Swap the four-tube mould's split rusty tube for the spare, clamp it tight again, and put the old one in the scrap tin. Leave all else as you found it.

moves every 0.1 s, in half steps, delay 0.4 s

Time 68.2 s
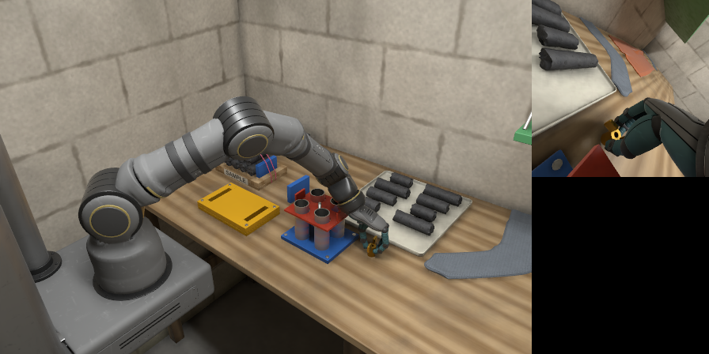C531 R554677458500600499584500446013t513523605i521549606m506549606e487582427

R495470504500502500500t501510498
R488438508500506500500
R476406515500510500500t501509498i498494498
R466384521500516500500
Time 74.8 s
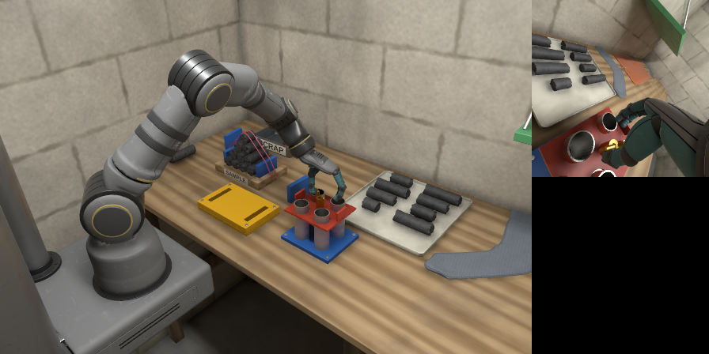C531 R530650478499600500589501454048t510509604i521569606m506570605e472562429

R461500449500468500500t500504500
R438500480500468500500t498504500
R431500512500470500500t497502500
R447500548500470500500t496500500
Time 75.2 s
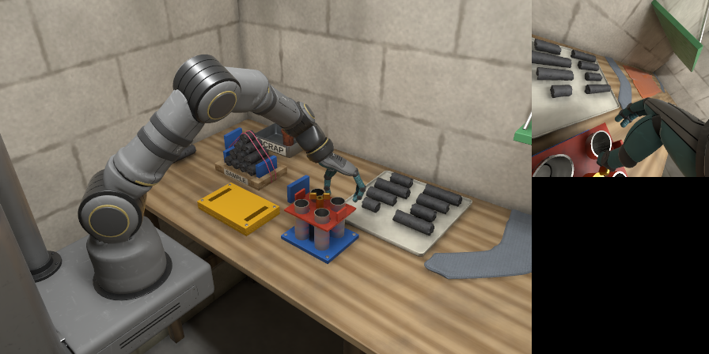C531 R539650473499600500596501471051t515506604i521569606m506570605e474563424

R472500572500470500500t498498500
R510502576500468500500t499497500e529526512
R540502566501470502500t501496500e542536506
R561500535501470502500t502497500e543536495
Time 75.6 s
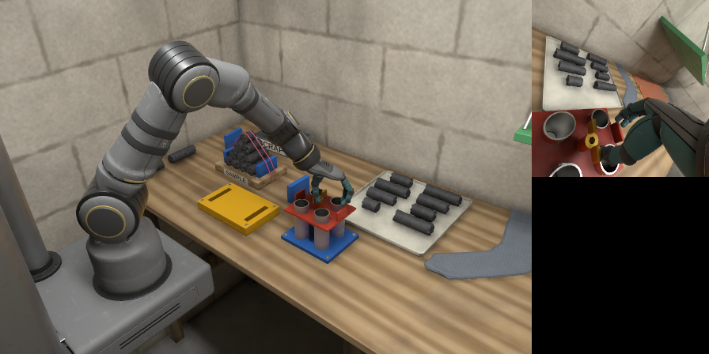C531 R529650470500600500599500489044t513512604i521569606m506570605e467555420

R568500502500470500500t503499500e534526481
R555500466500470500500t503502500
R531500444502470499500t502504500
R493500440502470499500
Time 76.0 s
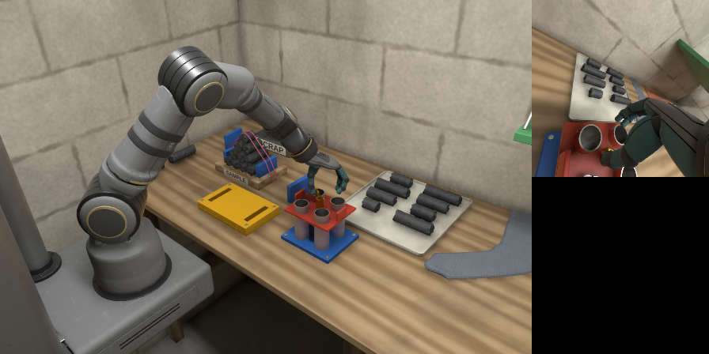C531 R530650482499600500600501508050t510507604i521569606m506570605e470558422

R460500447500470500500t498504500
R435500477500468500500
R428500509500468500500t497500500
R440500546500468500500t498498500e490492501
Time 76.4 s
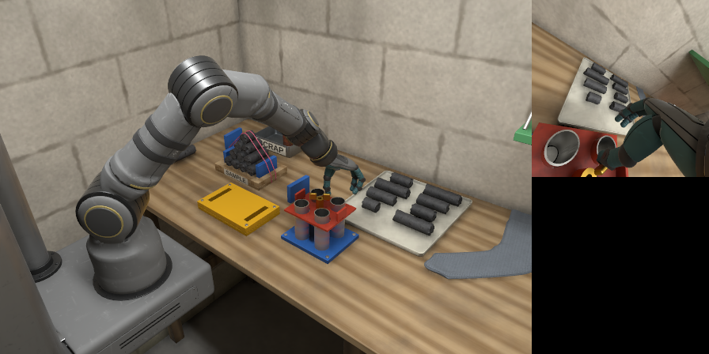C531 R539650477499600500597501526049t515508604i521569606m506570605e474561417

R462502569501470502500t499497501
R498502575501470502500t501496501
R532500565501470502500
R558500537500470500500t503500500
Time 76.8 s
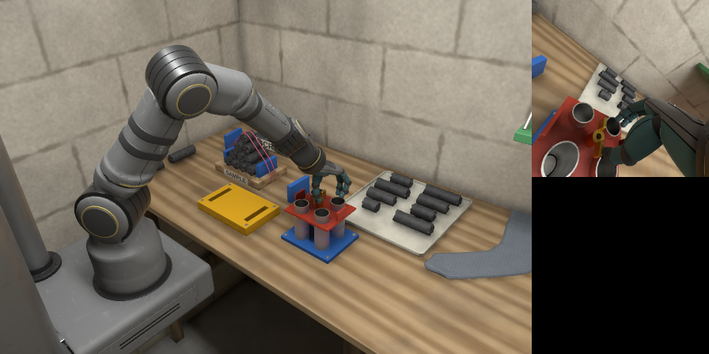C531 R529650474500600500590500544044t512513604i520569606m506570605e467555413

R566500504500470500500t503502500
R554502467500470500500
R531502444502470499500t500504500
R495500436502470499500t498503499e502526414
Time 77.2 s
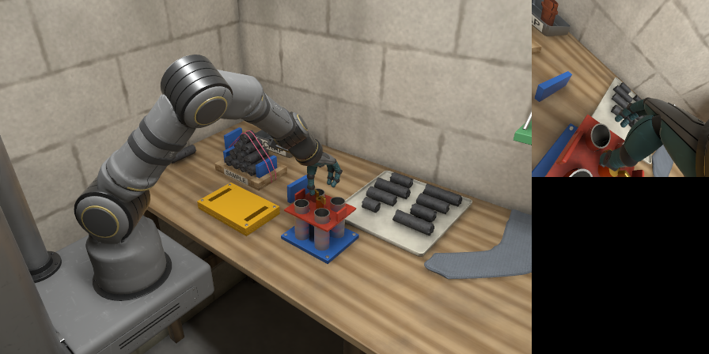C531 R528650486499600500580501560051t511506605i521569606m506570605e472559413

R460500444502468499500t497502499
R433500471500468500500t497500499
R423500503500468500500t497497500
R434500540498470501500
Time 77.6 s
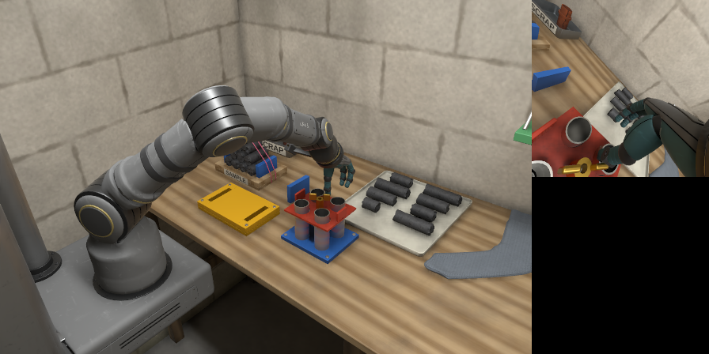C531 R536651481499600500568501573047t516510605i521569606m506570605e480569404

R457500563500470500500t500496500
R493500572500470500500t502497500
R525500560500470500500t503499500
R547502531501470502500t504501501
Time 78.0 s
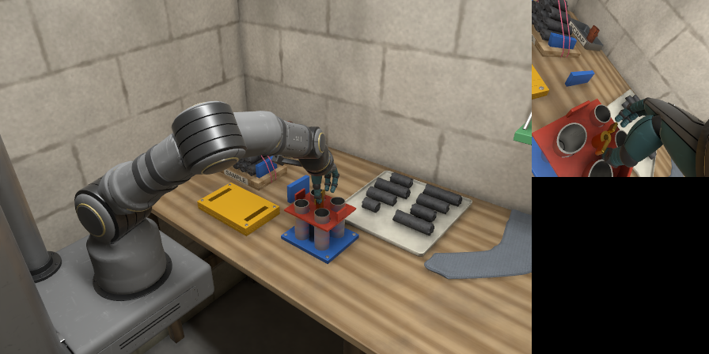C531 R526651477500600500553500585045t511512604i521569606m506570605e478570393

R552502503501470502500t503503501
R538502489t501505501
R521502490500490500500t498505500
Rt496503500
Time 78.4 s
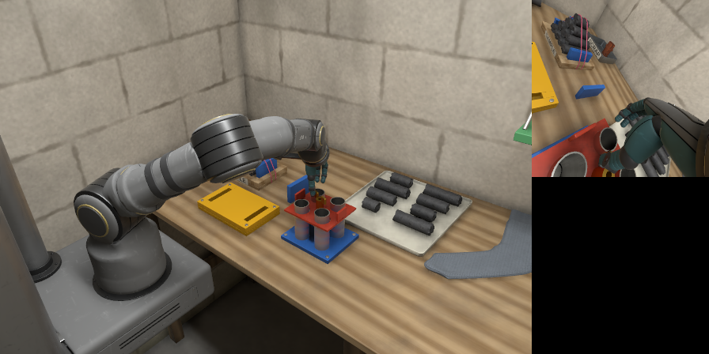C531 R525650488500600500537500593052t512505604i520569606m506570605e483576397

R503500497t495502500
Rt495500500
R502496499t496502500i499498500m500497500
R499480496500496500500t498504500i499496500m500495500e498502491
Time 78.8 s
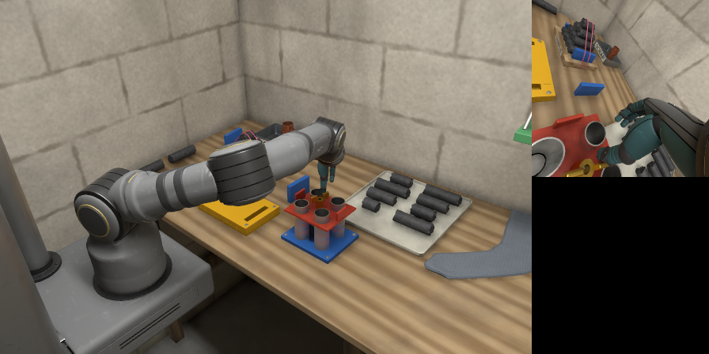C531 R531651487499600500526500596047t517510605i520569606m506570605e488586396

R495464488500492500500t498504500i500495500m500495500e494502481
R482466470500482500500t500504500i500495500m500495500
R472482452500472500500t500500499i500499500m500499500
R466500445500466500500t500505499i500497499m500497499
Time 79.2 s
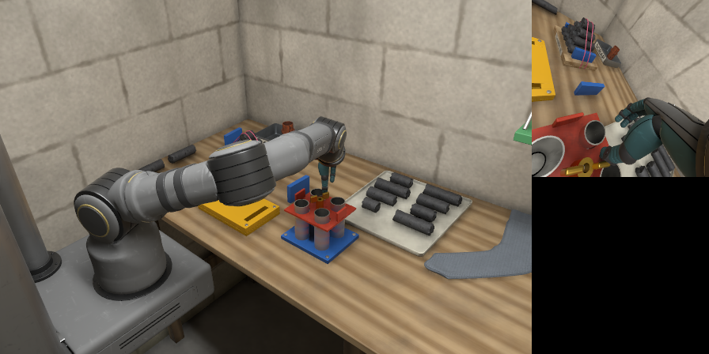C531 R531650487499600500526500596044t514512605i520569606m506569605e488586396

R470512449500468500500t500502500i500497500m500497500
R479526466t500504500i500497500
R489534484500494500500t501508498i500495499m500496499
R497528497500528500500t500499500i500499500m500499500
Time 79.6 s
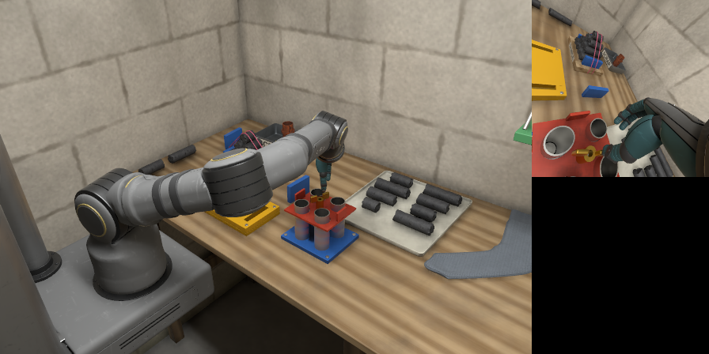C531 R528646481499600500515500599035t513516605i520564606m506564605e487587391

R500516503498560501500e475430508
R500504503498584501500m500501501
R498502504500590500500i500501500m500501500
R500502503500590500500
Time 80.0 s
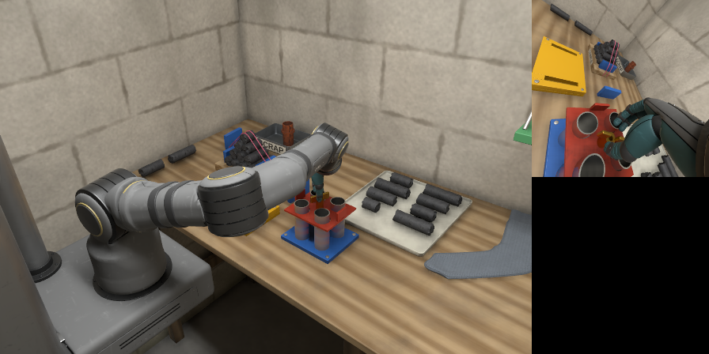C531 R524650476500600500505500600025t513522604i520559605m505560605e485591384

R500500503500590500500e423368640
R504494502500588500500
R505492503502588499500
R507492502502588499500
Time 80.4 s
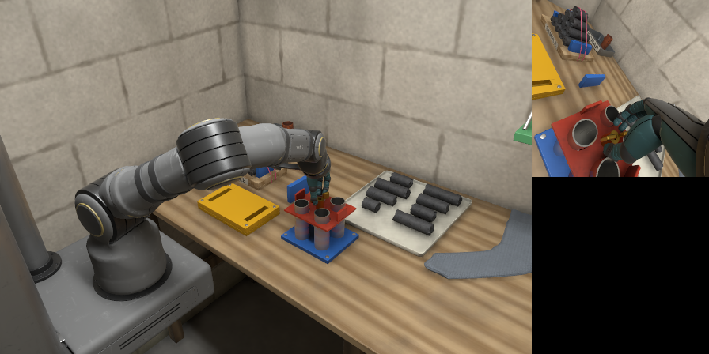C531 R524652476499600499550501587030t513518604i520561605m506561605e479574389

R506492500502586499500t503501500m499498500
R507494499500584497500t505502500
R506496498499582498500
R504496499499580498500t507503500m498497499e519520534
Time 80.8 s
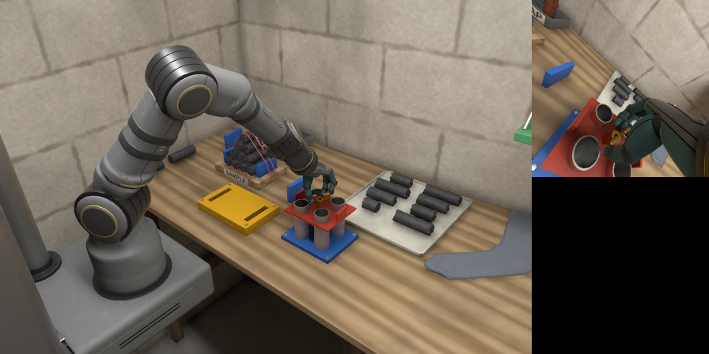C531 R524652477498600499586502550033t510516604i520561605m506563605e467555412

R502498499500576500500t505504500m498497499
R502500499500572500500t505505500
R502498499500570500500
R502498499498568501500
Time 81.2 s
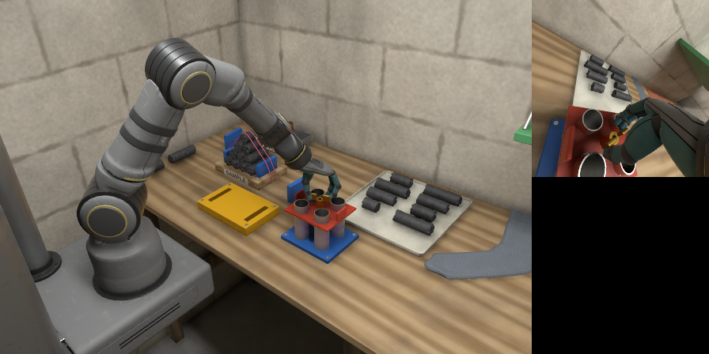C531 R525651477499600500600501503034t511515605i520561605m506562606e465555421

R502498499498564501500t506506499m499496498
R502500499498560501500t507506499
R500500497499556498500t508506499m498495498
R500498497499550498500t509506499m498494498
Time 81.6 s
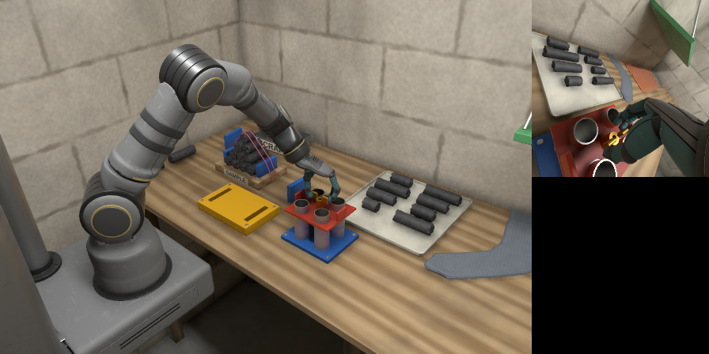C531 R525651477499600501592501461034t511515605i520561605m505563606e469559427

R500498497499542498500t510507499e517526517
R500498497498528501500t511507499m497493498
Rt512507499m497492498
Rt513507499
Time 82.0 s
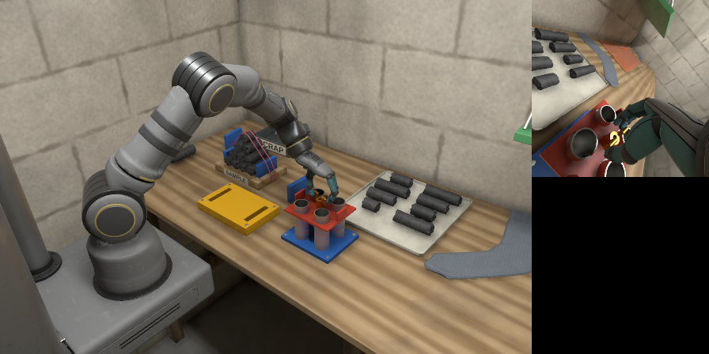C531 R526652477499600500573501432034t509516604i520561605m506564605e472564433

Rt514508499m497491498
hold
R499498498500498500500t515505500i500504500m496494498
R500498497500468500500t516498500i500509500m496500498
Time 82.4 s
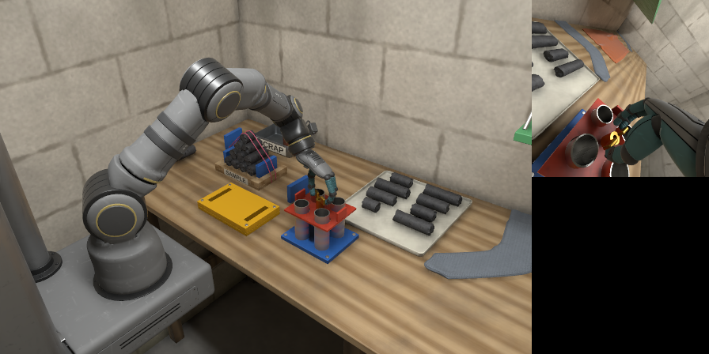C531 R526652477499600500563500422034t508516604i520561605m507564606e474567435

R500494497500442500500t517491500i500514500m495507498
R500476497500446500500t517489500m495510499
R501454502t513489499m497511500
R504434499t502493500m502507501
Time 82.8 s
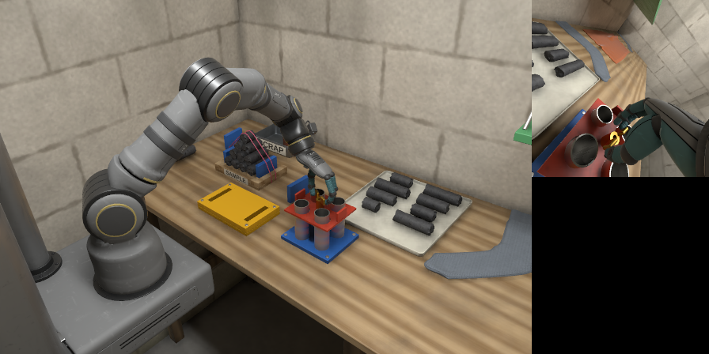C531 R526652477499600500564500423035t509516604i520563605m506564606e474567435

R508422493t490497500m504504501
R512416490t488499500m504501501
R517418486t489501500e479478476
R517432483
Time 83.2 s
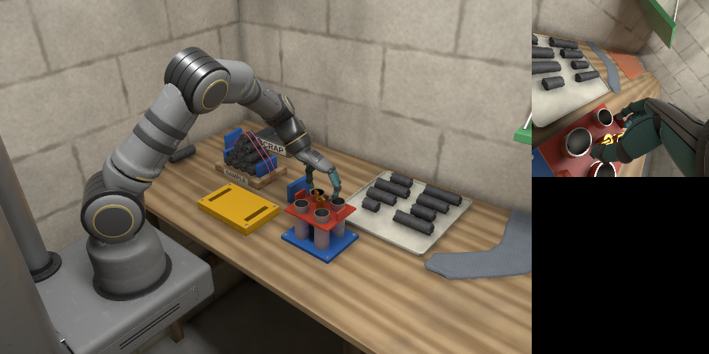C531 R526647476499600500583500444057t526504604i520575605m501574604e470561430

R514448485
R509468492
hold
hold
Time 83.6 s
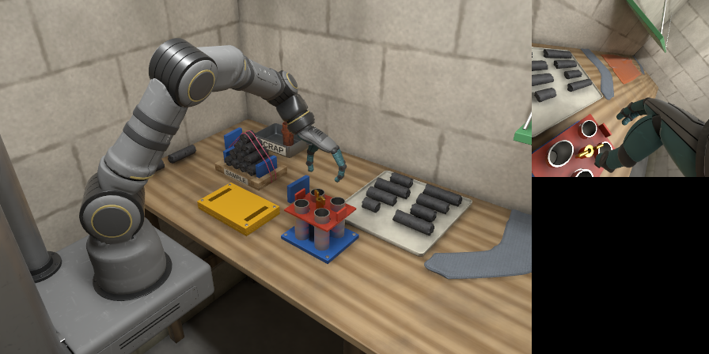C531 R528633474499600500583500444060t514503604i520575605m505576605e465556427

hold
hold
hold
hold
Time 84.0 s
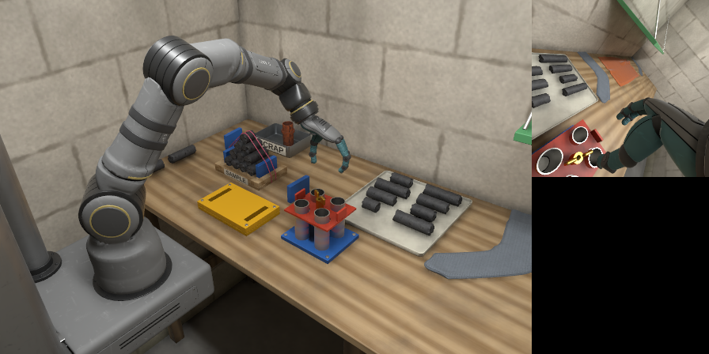C531 R529627473499600500583500444060t513503605i520575605m505576605e464555425

hold
hold
hold
hold
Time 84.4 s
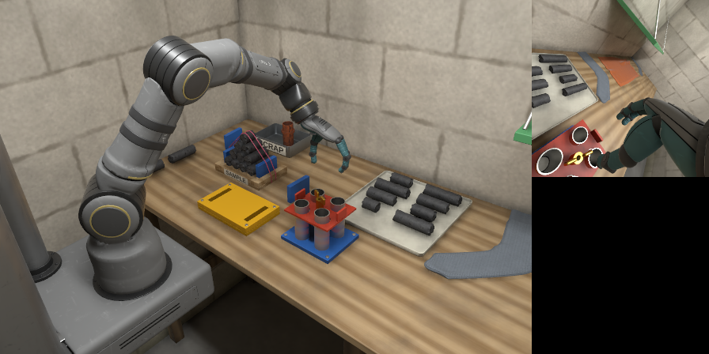C531 R529627473499600500583500444060t513503605i520575605m505576605e464555425

hold
hold
hold
hold
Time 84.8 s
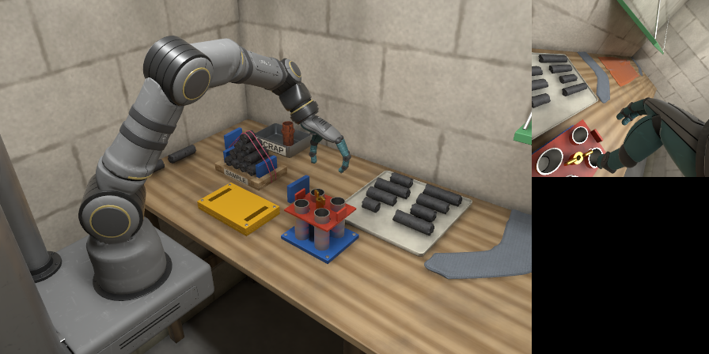C531 R529627473499600500583500444060t513503605i520575605m505576605e464555425

done
